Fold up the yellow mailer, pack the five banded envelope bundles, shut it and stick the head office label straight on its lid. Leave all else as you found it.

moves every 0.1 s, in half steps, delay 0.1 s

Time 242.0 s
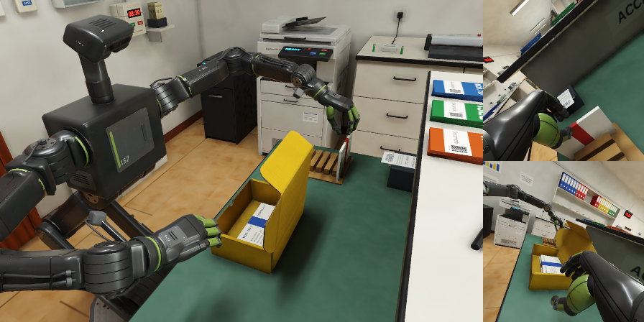C531 R473625372514585550575458551047t515516624i521578626m504578625r487578622l473581609e377602343 L580625494524596485418529549017t515469624i521438626m504437625r488437621l472434609e491583565

hold
hold
L500498502
hold
L498502500
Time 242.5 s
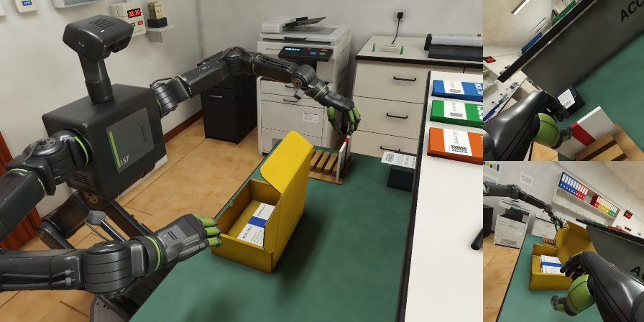C531 R473624372514585550575458551047t515516624i521578626m504578625r487578622l473581609e377602343 L581625494525596485417529548017t515469624i521438626m504437625r488437621l472434609e492583564

L500512500500502500500
L500526500
L502536500500504500500
L502538500500506500500t500498500i500502499m500501500r500501500l501502500
L500532502500506500500t501493498i500505498m500502499
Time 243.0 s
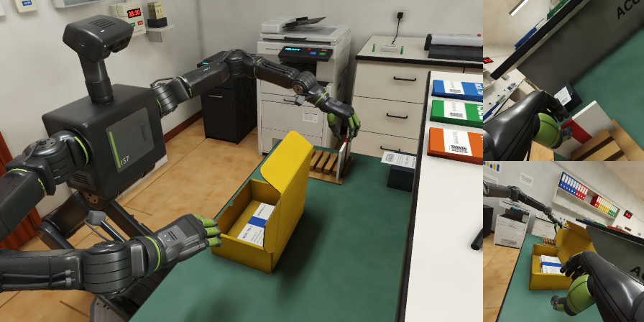C531 R473624372514585550575458551047t515516624i521578626m504578625r487578622l473581609e377602343 L581632493525596484419529551017t515469624i521438626m504437625r488437621l472434609e492585564

L498520500500506500500t500497499i500503499m500501499r500503500l500504500
L500506500500508500500t501487496i500508498m500503499r500503500
L500498498500508500500t500501500i500499500m500500501r500504500l500503500
L500496498500506498500t501490497i500504498m500502499r500504500l500503500
L500498500500504500500t502480492i499511496m500505498
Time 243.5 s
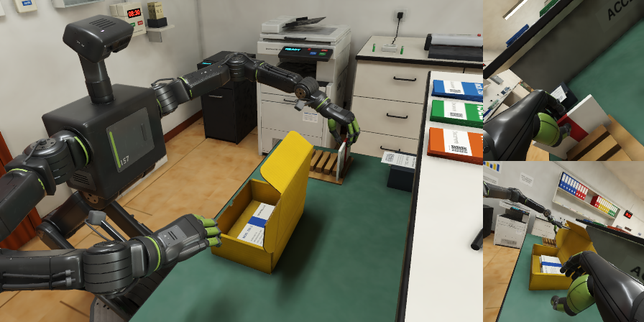C531 R473624372514585550575458551047t515516624i521578626m504578625r487578622l473581609e377602343 L582636493523596483422529556008t516463623i521441624m504439625r488441621l472439609e493588564

L498498502t503474488i499514494m500507497
Lt502478489i499515494
L498496500t502478490i500518493m500507498r500502500l500502500
Li500519493r500503500
Lt502478489i499519492l500502500
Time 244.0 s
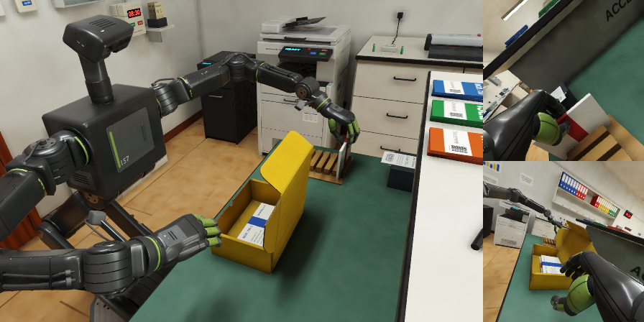C531 R473624372514585550575458551047t515516624i521578626m504578625r487578622l473581609e377602343 L582636493523596483423529557002t516459622i521441625m504442624r488443622l472442609e494589563

Lt502476488i498519492m501507497r501505498l500502500
hold
hold
hold
hold
L496498498
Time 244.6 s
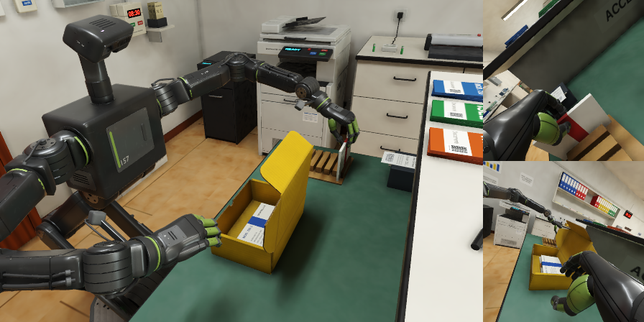C531 R473624372514585550575458551047t515516624i521578626m504578625r487578622l473581609e377602343 L582636493523596483423529557001t517459622i522442625m505443624r488445621l472444609e494589563

hold
hold
hold
L498482502
L498464502t501475488i498519492m500507497l501501500
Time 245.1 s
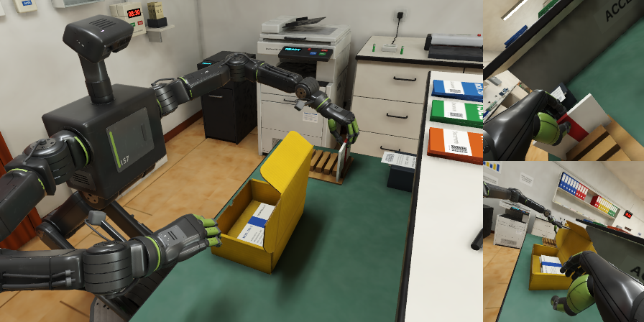C531 R473624372514585550575458551047t515516624i521578626m504578625r487578622l473581609e377602343 L581636493523596483423529557001t517459622i522442625m505443624r488445621l472444609e494589563

L494444500e494478502
L486430499e490472505
L458430497
L430438497
L414446491i500520491r500502499
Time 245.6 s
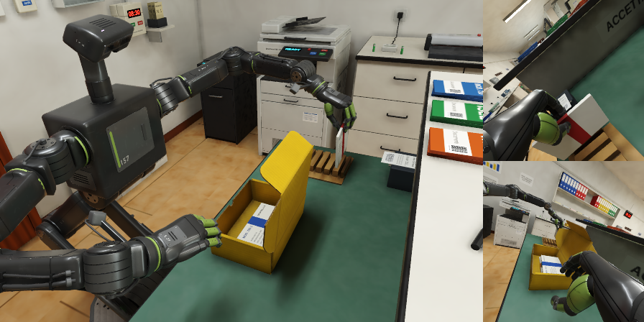C531 R473625372514585551575458551047t515516624i521578626m504578625r487578622l473581609e377602343 L575620492523596483423529557001t516460622i520442625m504444624r488446621l473445609e491583566

L411454487498500500500
L408464477
L408474465500498500500t500472487i494516493m500505498l500502499e483488515
L409484455e490484505
L410492449498498500500t501470486r500503499e496482496
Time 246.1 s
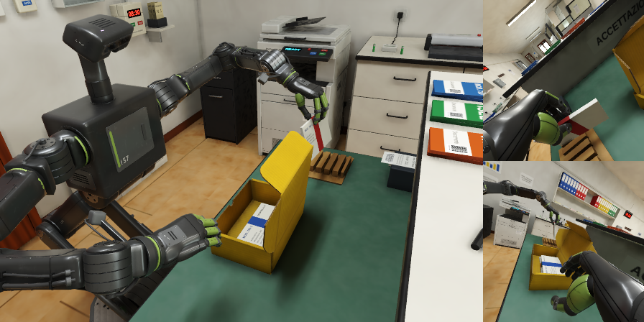C531 R473624372514585551575458551047t515516624i521578626m504578625r487578622l473581609e377602343 L551610486525595482423530555002t517462623i526446624m504445624r488445621l473445609e483582574

L412494445498498498500l501500500
L414494445
L414496441498498500500
L419498438498498498500t501472486i495517492
L429500430498498496500e523454440
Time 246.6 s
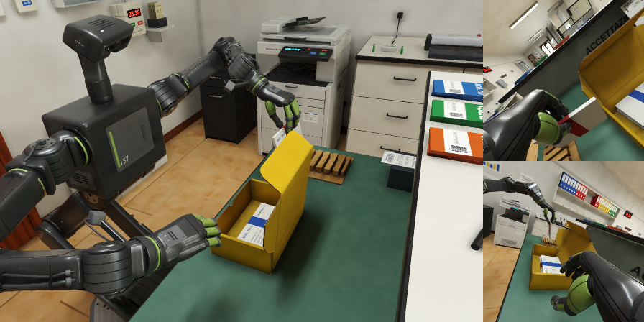C531 R473624372514585550575458551047t515516624i521578626m504578625r487578622l473581609e377602343 L528610470527595482422532553002t517461623i525444625m504444624r488445621l474444609e485575570

L438500421496498496500e524448424
L448502416494500496500e525454410
L459504411494500494500e526460400
L465504407495500492500e523468389
L465504407493500491500e515476387
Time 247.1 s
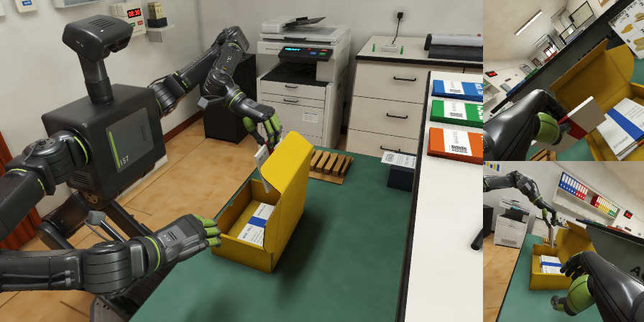C531 R473624372514585550575458551047t515516624i521578626m504578625r487578622l473581609e377602343 L514611446532592479423539551001t515461623i520444625m504444624r488445621l474445609e492563547

L465504409493498491500e509482388
L467502411495498492500e502488390
L473502428494500494500e497494411
L480502450
L490498477498500498500
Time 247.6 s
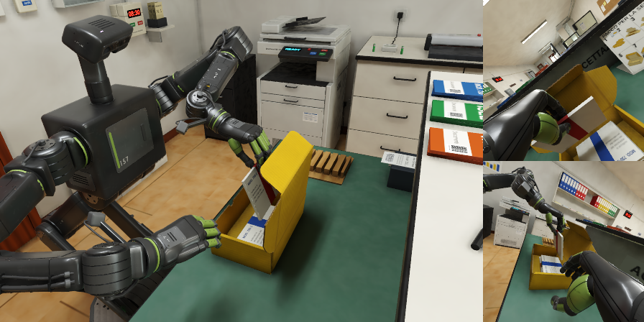C531 R472625371514585551575458551047t515516624i521578626m504578625r487578622l473581609e377602343 L506612422538589475426546549001t515461623i520444625m504444624r488445621l474445609e494558518

hold
L500498504m500506497l499500500
hold
hold
hold
L500498504
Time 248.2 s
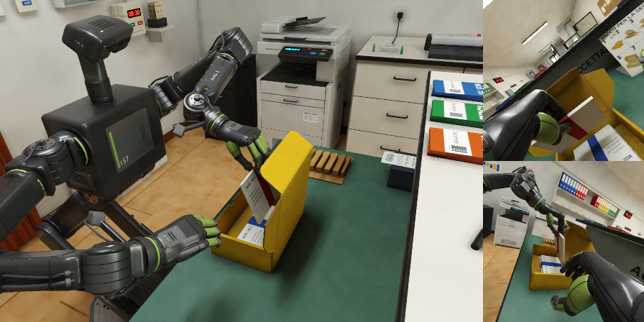C531 R472624372514585551575458551047t515516624i521578626m504578625r487578622l473581609e377602343 L505612420539589475426547548001t515461623i520444625m504444624r488445621l473445609e494558514

L502498504
hold
L500498504
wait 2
L508516499496500496500
L519538493493500489500
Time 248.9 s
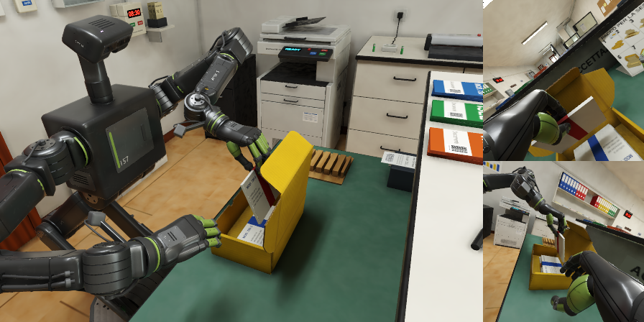C531 R472624372514585551575458551047t515516624i521578626m504578625r487578622l473581609e377602343 L506613420539589475426547549001t515461623i520444625m504444624r488445621l473445609e494558514

L525560490491500487500e518540471
L527568490491500487500t503475488i500515493m501505497r500501500e519544467
L515558493495500492500t502481492i500512495m501504498r500500501
L500542500496500496500t501487495i500508497m501502499
L489524507t500496499i500503499m500501500r500500499
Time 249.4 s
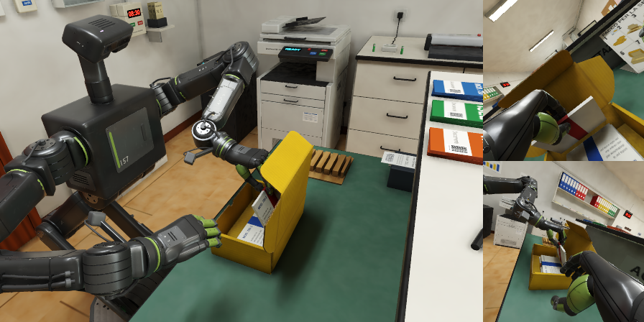C531 R473625372514585551575458551047t515516624i521578626m504578625r487578622l473581609e377602343 L512627417547583469431556545002t515461623i520443625m504444624r487445622l473445609e499569508

L483514511500500502500t500501500i500499500m499499500r500499499l500499500
L483514509504500506500t500503500i500497500m499497500r500496500l500496500
L485516507507500511500t500500499i500500499m500499500r500499500l500499500
L490520505509500513500t500502500i500498500m500498500r500498500l500497500
L492522505511500515500t500507500i500494500m500494500r500492500l499490500e498498498
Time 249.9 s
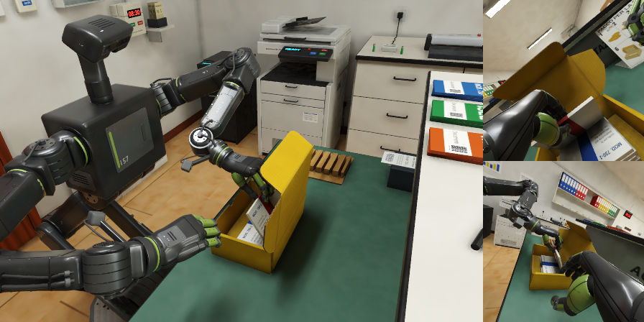C531 R472624372514585551575458551047t515516624i521578626m504578625r487578622l473581609e377602343 L508634419544585471429553546007t515463623i520441625m504442624r487442622l473442609e500572507

L494524506511500515500t500512501i500491501m500492501l500489500e498498496
L496522504509500515500t500508501i501494501r500492500l500491500
L496524502509500515500t500507501i501494501m500493501r500493500l500492500
L498526502509500513500t500504500i501496500m500494500r500494500
L500526502509500513500t501506500i500494500m500493500r500493500l500494500
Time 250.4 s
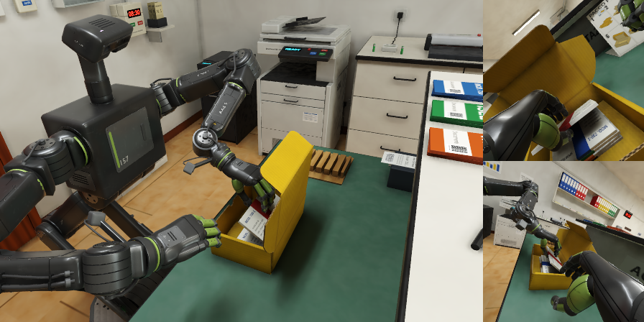C531 R472624372514585551575458551047t515516624i521578626m504578625r487578622l473581609e377602343 L506641419531593479422537551026t514474624i521432626m504433625r487433622l473430609e500573506

L498524502509500515500t501504500i500497500m500496500r500496500
L494520504511500517500t500505500i500495500m500496500r500495500l500495500
L490516505513500517500m500497500
L489508507511500515500e496492498
L489502507507500513500t500501500
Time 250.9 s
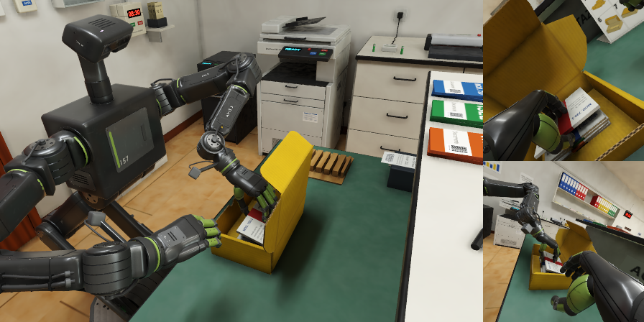C531 R472625372514585551575458551047t515516624i521578626m504578625r487578622l473581609e377602343 L504648420517598489418520553041t515482624i521425626m504425625r487424622l472422609e501575505

L494498506
hold
hold
hold
R516494495500504498500i500501500r500501500 L500504504502500504500
R537488485498506496500t500498500i500502500m500502500r500502500l500502500 L501512508504500506500
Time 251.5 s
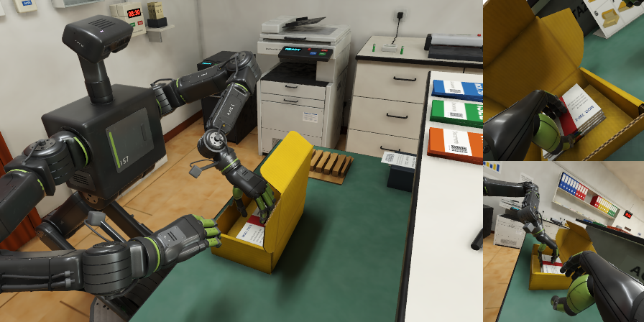C531 R472624372514585551575458551047t515516624i521578626m504578625r487578622l473581609e377602343 L503649421512599492417514554043t515483624i521424626m504424625r487424622l472422609e501574505

R558484476496508494500e546492500 L505514510506500506500e502506500
R573482469497510492500t500496500i500503500m500503500r500503500l500503500e558494500 L505514508506500506500
R577480466497510490500t500497500e564502503 L502510506
R579480464497510490500t500497500i500503500m500503500r500503500l500502500e566506507 L501510508502500504500
R579480464497512490500t500498500l500502500 Li500499500
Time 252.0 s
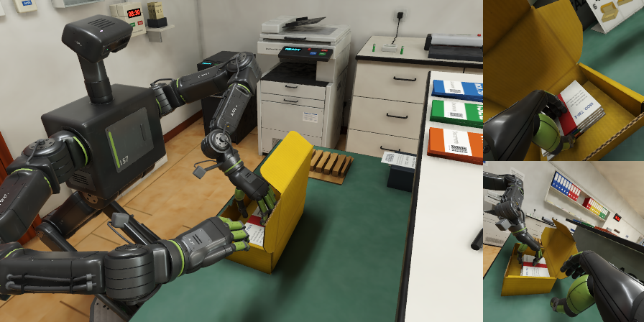C531 R489621364523585548576453546053t515513624i521581626m504581625r487582622l473584609e390602344 L503651422507600495417509555043t515483624i521425625m504425625r487424622l472422609e501575506

R579480468497512490500t500497500i500503500m500503500r500503500l500503500 L500510506m501499501
R578484482497510490500l500502500
R574486502497508492500 Lm500498501
R558494529498506494500 Lm500498501
R542500551 Li499498500
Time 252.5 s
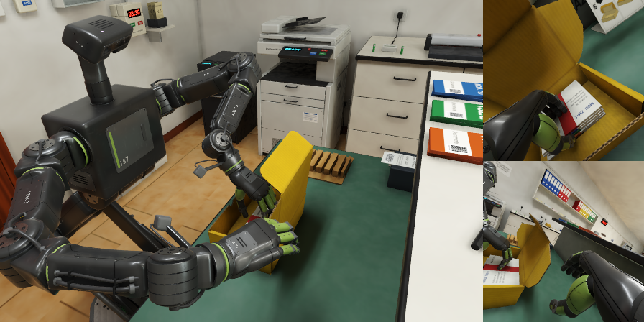C531 R511617358534583544575448540060t515509624i521584626m504584625r487585622l473587609e409602349 L503651422506600495417508555043t515483624i522424625m504425625r487424622l472422609e501575507

R531506561
R527506560 Lm500498501
R524504550 Lm500498501
R517502535
R509500519
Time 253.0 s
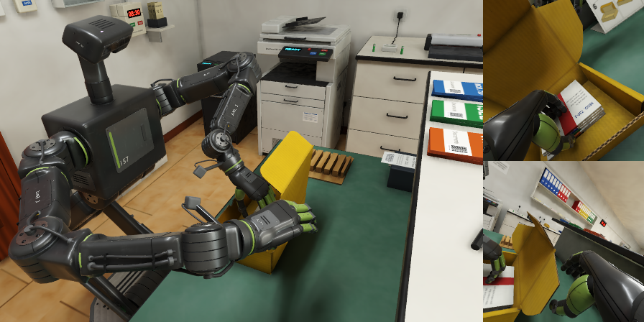C531 R520618372536583543575447539060t515509624i521584626m504584625r487585622l473587609e414603351 L503651422507600495417508555044t515483624i521423625m504424625r487424622l472422609e501575507

R501498508 Li500500501m499497502
hold
hold
R494498506500502504500t500498500i500502500m500502500r500502500l500500501
R487498509503504508500t500496500i500504500m500505500r500504500l500502500
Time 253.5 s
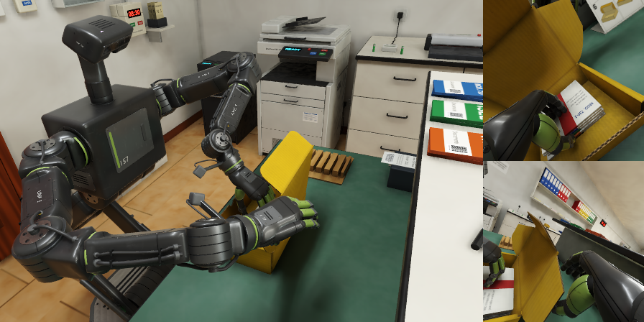C531 R521618374536583543575447539060t515509624i521584626m504584625r487585622l473587609e415604351 L503651422507600495417508555043t515483624i521424626m504424625r487424622l472422609e501575507

R483496513505508512500t500496500
R481496515507510515500t500494500i500505500m500505500r500505500l500505498
R481496517511512513500t501494500e477484490
R481498517513514511500t501494500i500504500m500504500r500504500l500505499e473484490
R480498523517518509500t502495500
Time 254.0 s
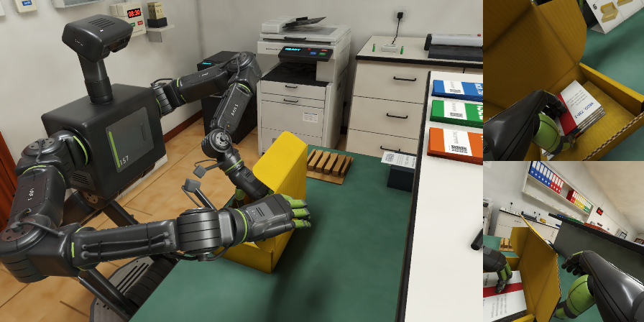C531 R516618377530583546584454528073t514502625i521591626m504591625r487591622l473593608e410600349 L503651422506600495417508555043t515483624i521424626m504424625r487424622l472422609e501575506

R478500530521522508500t502498500m499500500r500499500l500499501 Li501499500m500496502
R481498533524524502500t503508501i500497500m500497500
R488498531522524496500t504519500i499492500m500494499r500495500l500496502
R492498527519522493500t505529498i499487500m500492499
R496498524517522491500t505529496i499486499m500491499r500495500l500495501 Lm500496501
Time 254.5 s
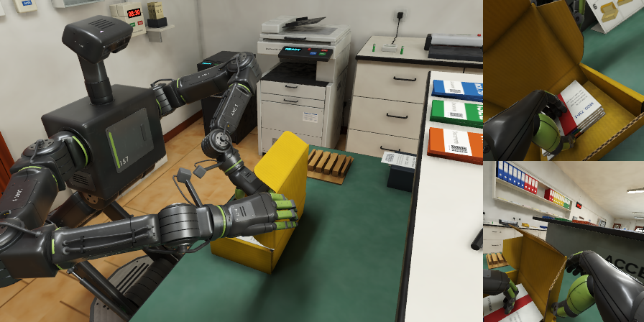C531 R512618384539574555588452501062t512510625i521587626m504588625r487589622l473591609e399599345 L503651422507600495417508555043t515483624i521424626m504424625r487424622l472422609e501575507

R500500520515522489500t504517498m500493500r500494500l500494500 Lm500495501
R502500520515522489500t503510498i500491499m500491500r500489500l499492500 Li500500499
R504498520515522489500t502501500i501495500m500495500r500492500l499496500e503424510
R505498516513524489500t502491501i501501500m500500501r500498500e515418517
Rt502483502i501508501m500506501r500505500l500503500e509456511 Li500501500
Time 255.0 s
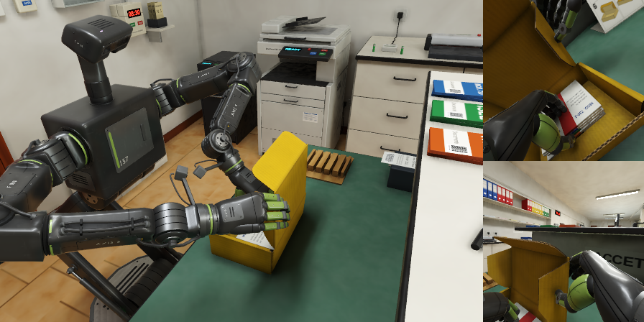C531 R513618388558561555581446475033t513528623i520575625m504577625r487578622l472582609e396589346 L503651422507600495417508555044t515483624i521423625m504424625r487424622l472422609e501575507

R502496504494492502500t502483501i501509500l500503500 Lm499495502
R500496498487480507500t502486501i500507500m500505500r500504500l500503500
R499498490487482509500t502491500i500504500 Lm499496503
R500498494492488505500t502494500i500502500e498550494 Li500501501
R500498500496494502500i500499500
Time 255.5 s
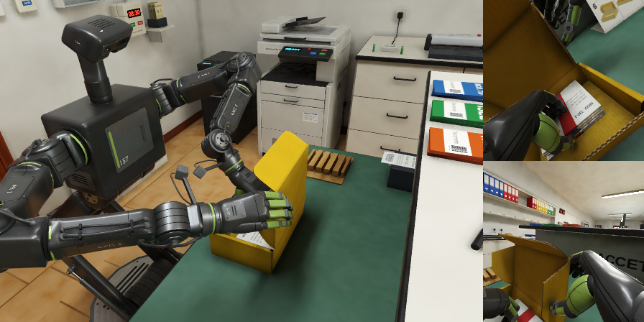C531 R512617387551566555584448485063t515507624i521585626m504584625r487584622l472586609e396593345 L503651422507600495417508555043t515483624i521424625m504424625r487424622l472422609e501575506

Rt500504500m500499500
Rt500512500i500495500m500497500
Rt501520499i500493500m500495499r500495500l500495500 Lm500495502
Ri500493500
Ri500494500m500495500r500494500l500494500
